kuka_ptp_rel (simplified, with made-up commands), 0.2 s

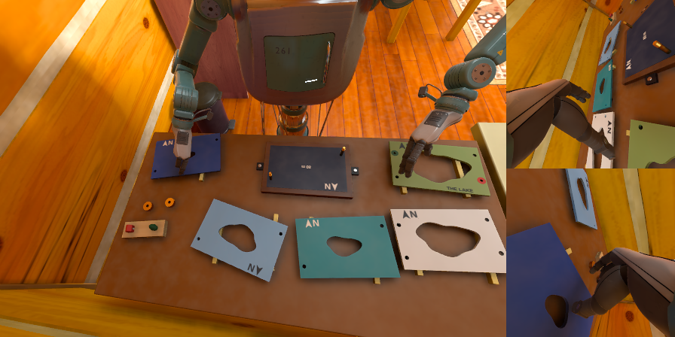R joints -7 38 0 130 8 -77 4, 404 -385 60, 12 -44 -89, 98 17 4, 45, tips 15 5 124, 15 88 126, 6 44 75. L joints 5 98 -29 132 16 -18 41, 416 327 139, 45 11 -89, -65 72 -24, 96, tips 15 12 123, 21 -106 124, 4 -106 125. Torso joints 377. Base. Camera 745 -11 722, -44 -16 -89, -11 99 -12

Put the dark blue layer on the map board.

R: PTP_REL {A1 -0.59, A2 -0.46, A3 -0.40, A4 -1.00, A5 -0.86, A6 1.50, A7 0.08}
R: GRIP(46.0)
